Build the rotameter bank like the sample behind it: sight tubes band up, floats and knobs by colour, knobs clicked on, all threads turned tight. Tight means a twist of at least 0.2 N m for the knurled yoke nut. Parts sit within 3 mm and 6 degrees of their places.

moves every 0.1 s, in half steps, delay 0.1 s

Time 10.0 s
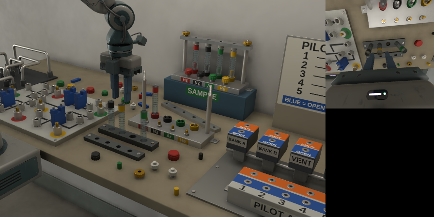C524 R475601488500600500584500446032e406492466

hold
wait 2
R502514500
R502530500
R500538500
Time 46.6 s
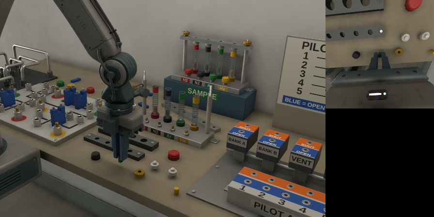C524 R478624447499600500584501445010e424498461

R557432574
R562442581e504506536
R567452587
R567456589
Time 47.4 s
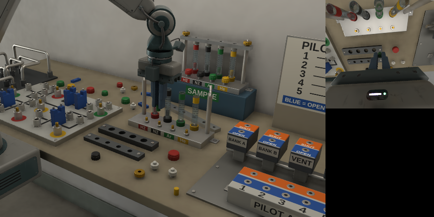C524 R503600480499600499584501445010e425501473

R567460589
R564468583
R550488562
R531506541
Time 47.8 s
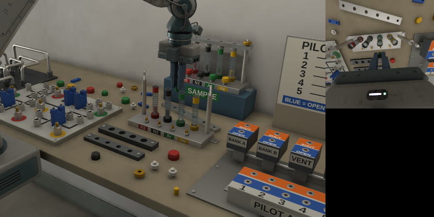C524 R517593497499600499584501445010e434508480

R514512518
hold
hold
hold
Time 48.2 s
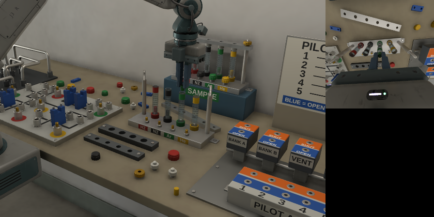C524 R519595501499600499584501445010e437512483

hold
R500506500
R500512500
R500516500
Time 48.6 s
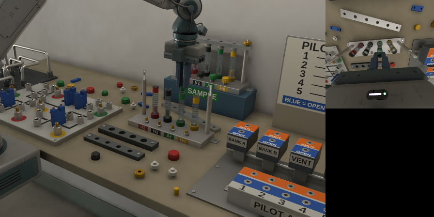C524 R519595501499600500584501445010e437512483

R500514500
hold
R500502500500500500506
hold
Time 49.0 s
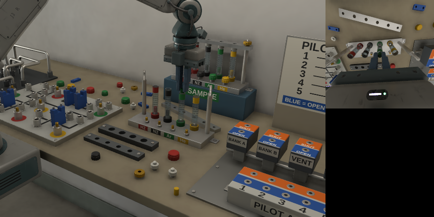C524 R519598501499600500584501445011e438512483

hold
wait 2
R500500500500500500510
R500500500500500500509
hold
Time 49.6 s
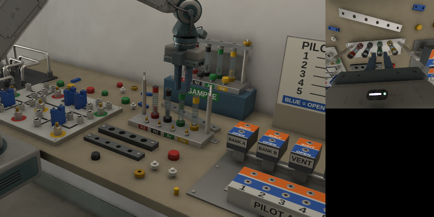C524 R519598501499600500584501445020e438512483

hold
R499494490
R497484476
R496484448500504500500
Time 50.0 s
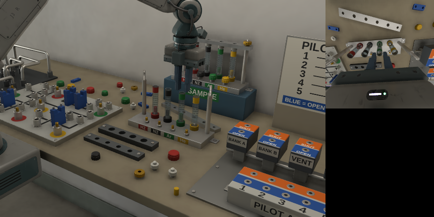C524 R519597500499600500584501445020e438512483

R494498416500510500500
R493516394500516500504
R492524386500516500500
R490526386500516500500
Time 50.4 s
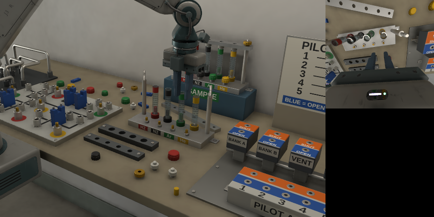C524 R518598483499600500579501439024e436509477

R490526386500514500500
R491526388500514500500
R491526388500514500500e511502471
R491526388498514500500
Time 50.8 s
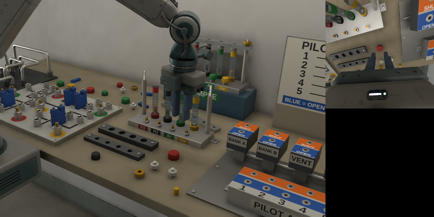C524 R516603460499600500573501432024e437507469

R490526386498514500500
R490528386500516500500
R491532388500520500500
R492542396500518500500
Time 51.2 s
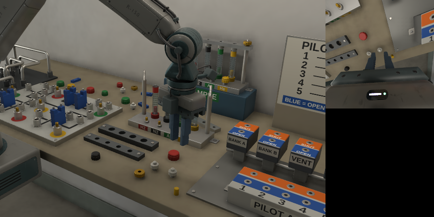C524 R514608437499600500565501424024e441508462

R493558408
R496566430500504500500
R497560462
R499542488
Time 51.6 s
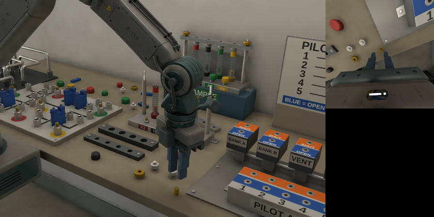C524 R513620421499600501560501420024e447513454

hold
hold
hold
R500500502
hold
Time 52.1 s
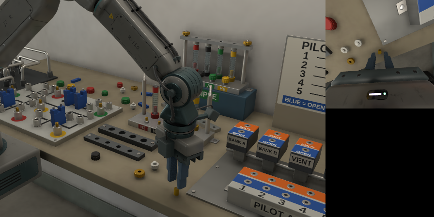C524 R513624420499600500560501420024e449515453

hold
R500510500
R500520500
R500526500
R502522502
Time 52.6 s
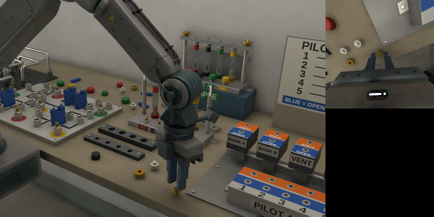C524 R513625420499600500560501420024e450516453

R500514502
R500506500498500500500
hold
R500498500500500500485
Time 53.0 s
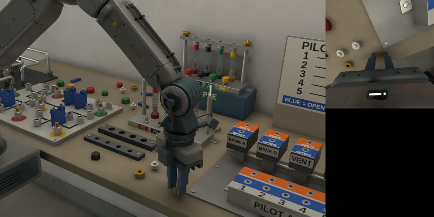C524 R513629420499600500560501420024e452517453

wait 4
R500500500500500500497
hold
hold
R500478504
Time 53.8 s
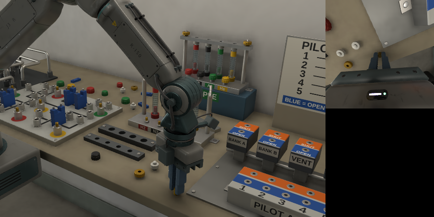C524 R513629420499600500560501420011e452517453

R503454512
R509434537500498500500
R514430563500496500500
R518436586500490500500
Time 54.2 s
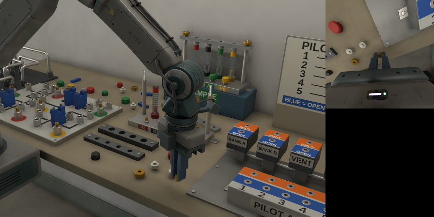C524 R514619425499600500560501420011e448514455

R520446596500484500500
R522456600500482500500
R522460602500484500500
R523462604500484500500
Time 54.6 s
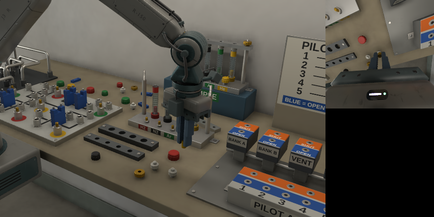C524 R519609444499600500568500427011e443510462

R523462606500486500500
R523462604500486500500e497506543
R522462602500486500500
R523462604500484500500
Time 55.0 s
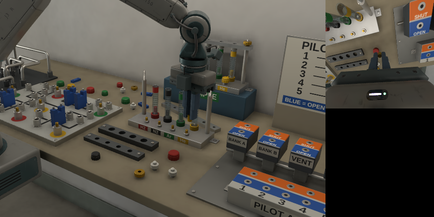C524 R523601465499600499575500434011e442511470

R523464604500484500500
R523466604500484500500
R522474598502486500500
R517492574502490500500
